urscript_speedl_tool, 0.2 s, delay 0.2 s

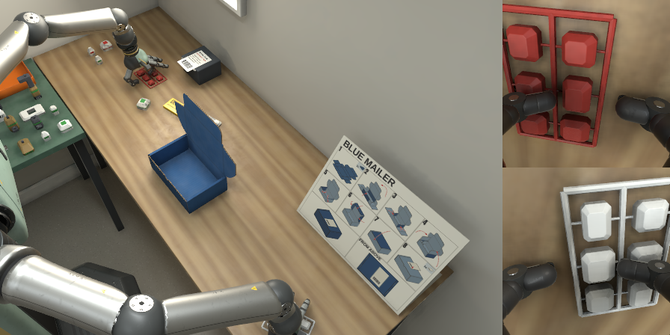R 85 1196 340, 5 99 12, 46 -13 88, 47, tips 0 -33 128, 23 103 129, 0 32 130, -23 103 129. L -433 1196 1342, 11 99 9, -74 14 -66, 46, tips 0 33 128, 23 -102 130, 0 -31 131, -23 -103 129. Base. Camera 1200, 0 80 60, 100 0 0

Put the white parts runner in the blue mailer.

speedl(in_tool([-0.001, 0.002, 0.002, 0.00, 0.00, 0.00]), a=5) # right
rq_move(157) # right
set_thumb([0.000, 0.000, 0.000]) # right
set_index([0.000, 0.000, 0.000]) # right
set_middle([0.000, 0.000, 0.000]) # right
set_ring([0.000, 0.000, 0.000]) # right
speedl(in_tool([0.001, -0.001, 0.001, -0.01, 0.01, -0.01]), a=5) # left
rq_move(161) # left
set_thumb([0.000, 0.001, 0.005]) # left
set_index([0.000, 0.000, 0.000]) # left
set_middle([0.000, 0.000, 0.000]) # left
set_ring([0.000, 0.000, 0.000]) # left
set_base([0.000, 0.000, 0.00])
